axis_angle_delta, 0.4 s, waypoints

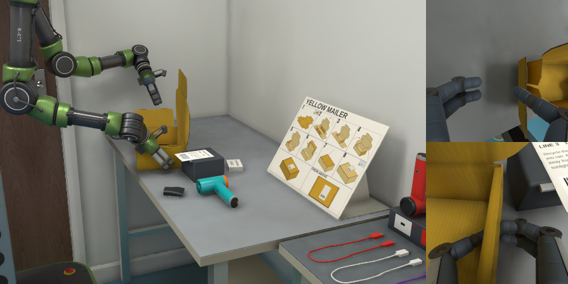R 479 -227 816, 63 -5 -77, -8 -100 0, 9, tips 0 -14 129, 12 12 131, -12 13 131. L 583 168 935, 26 -32 -91, -33 -92 22, 46, tips 0 33 130, 12 -31 131, -12 -31 131. Base. Camera -80 -1746 1429, 41 86 -31, 90 -43 0

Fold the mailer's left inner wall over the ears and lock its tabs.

right position: 0.0 0.1 -0.4; rotation: -0.67 -0.60 -0.43 1.0; gripper: 0.6; thumb: 0.0 0.2 0.0; index: 0.0 -0.4 -0.2; middle: 0.0 0.0 0.0
left position: -0.3 -2.2 -4.1; rotation: -0.95 0.23 -0.22 3.5; gripper: 4.6; thumb: 0.0 -0.1 -0.1; index: 0.0 0.1 0.0
base: 0.0 0.0 0.0
